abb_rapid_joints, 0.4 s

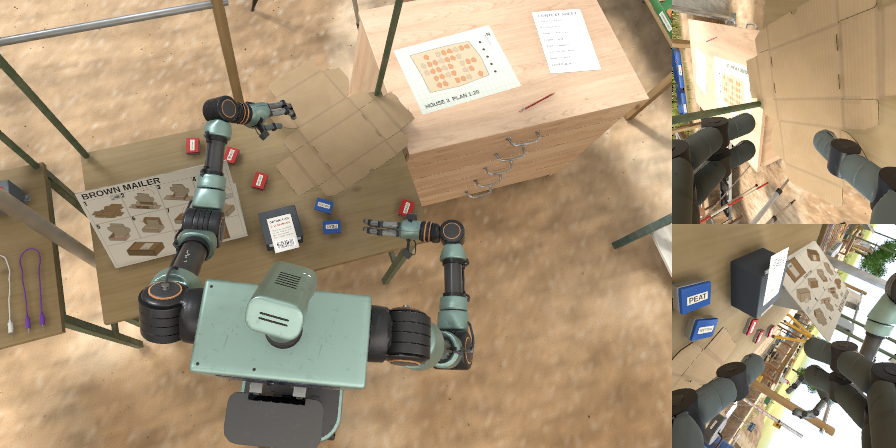R joints -3 31 94 103 -81 -115, 431 -190 202, 12 94 -31, -42 33 85, 29, tips 0 -24 145, 12 23 146, -12 23 146. L joints 44 1 59 43 -79 -61, 715 96 251, 36 -65 -67, -32 59 -74, 44, tips 0 31 146, 12 -30 147, -12 -30 147. Torso joints 886. Base. Camera -59 -53 1601, 33 -2 -95, 9 -99 6
T_ROB_R: MoveAbsJ [-3.2,31.5,93.7,103.3,-81.2,-114.7], vmax, fine, tool0;
T_ROB_R: g_MoveTo 29.5;
T_ROB_R: Set_thumb [0.0,-23.7,145.1];
T_ROB_R: Set_index [11.5,23.0,146.2];
T_ROB_R: Set_middle [-11.5,22.9,146.2];
T_ROB_L: MoveAbsJ [44.1,1.4,59.1,42.9,-79.1,-61.1], vmax, fine, tool0;
T_ROB_L: g_MoveTo 43.6;
T_ROB_L: Set_thumb [0.0,31.2,145.5];
T_ROB_L: Set_index [11.5,-29.5,146.6];
T_ROB_L: Set_middle [-11.5,-29.5,146.6];
Set_torso [886.5];
Set_base [0.0,0.0,0.0];

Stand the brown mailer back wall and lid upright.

T_ROB_R: MoveAbsJ [2.1,29.7,73.2,116.6,-68.5,-109.3], vmax, fine, tool0;
T_ROB_R: g_MoveTo 29.6;
T_ROB_R: Set_thumb [0.0,-23.9,145.2];
T_ROB_R: Set_index [11.5,23.1,146.1];
T_ROB_R: Set_middle [-11.5,23.0,146.1];
T_ROB_L: MoveAbsJ [44.1,1.4,59.0,42.9,-79.1,-61.1], vmax, fine, tool0;
T_ROB_L: g_MoveTo 44.0;
T_ROB_L: Set_thumb [0.0,31.5,145.6];
T_ROB_L: Set_index [11.5,-29.9,146.6];
T_ROB_L: Set_middle [-11.5,-29.9,146.6];
